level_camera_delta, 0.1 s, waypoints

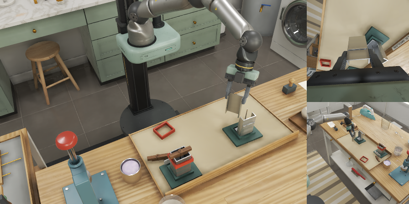R 270 771 828, -18 94 -30, 86 0 -51, 56. Base. Camera 898, -4 68 73, 100 6 0

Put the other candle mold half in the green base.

R508485465500440500490 B500499500
